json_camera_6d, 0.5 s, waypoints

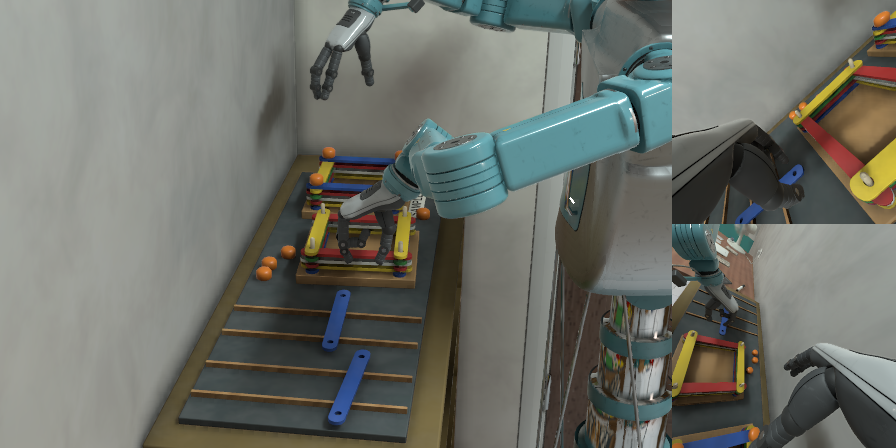R 19 -249 1905, 0 91 41, -73 28 -62, 96, tips 15 -12 123, 21 106 124, 4 106 125. L 45 52 1703, 1 91 41, 99 4 -12, 21, tips 15 -22 124, 15 -72 125, 7 -44 74. Base. Camera 834, -1 -91 -41
{"right": {"position": [0.019, -0.249, 1.905], "rotation": [0.683, 0.298, -0.667, -0.731, 0.279, -0.623], "gripper": 0.096, "thumb": [0.015, -0.012, 0.123], "index": [0.021, 0.106, 0.124], "middle": [0.004, 0.106, 0.125]}, "left": {"position": [0.045, 0.052, 1.703], "rotation": [0.123, -0.409, 0.904, 0.992, 0.041, -0.117], "gripper": 0.021, "thumb": [0.015, -0.022, 0.124], "index": [0.015, -0.072, 0.125], "middle": [0.007, -0.044, 0.074]}, "base": [0.000, 0.000, 0.000]}

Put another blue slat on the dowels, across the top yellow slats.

{"right": {"position": [0.019, -0.249, 1.906], "rotation": [0.683, 0.298, -0.667, -0.731, 0.280, -0.622], "gripper": 0.096, "thumb": [0.015, -0.012, 0.123], "index": [0.021, 0.106, 0.124], "middle": [0.004, 0.106, 0.125]}, "left": {"position": [0.002, 0.124, 1.641], "rotation": [0.139, -0.401, 0.906, 0.990, 0.049, -0.130], "gripper": 0.021, "thumb": [0.015, -0.021, 0.124], "index": [0.015, -0.071, 0.125], "middle": [0.007, -0.044, 0.074]}, "base": [0.000, 0.000, 0.000]}
